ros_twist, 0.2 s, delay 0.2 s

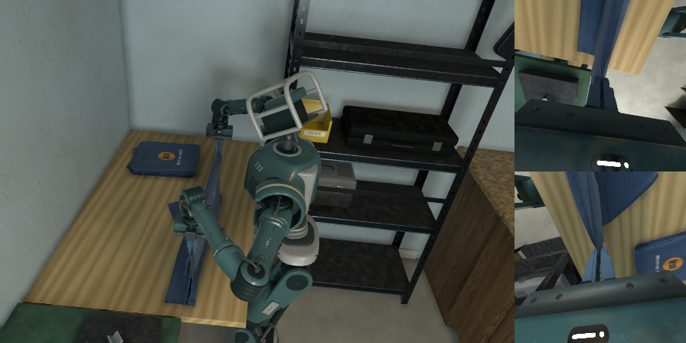R 298 -315 1062, -1 0 -100, 100 -2 -1, 4. L 307 305 1061, 1 0 -100, -100 1 -1, 3. Base. Camera 148 1272 2025, -2 -83 -55, -99 -4 9

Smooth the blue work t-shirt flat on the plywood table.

right_twist: {linear: {x: 0.000, y: 0.000, z: 0.000}, angular: {x: 0.00, y: 0.00, z: 0.00}}
right_gripper: {position: 0.001}
left_twist: {linear: {x: 0.000, y: 0.000, z: 0.000}, angular: {x: 0.00, y: 0.00, z: 0.00}}
left_gripper: {position: 0.002}
cmd_vel: {linear: {x: 0.000, y: 0.000}, angular: {z: 0.00}}
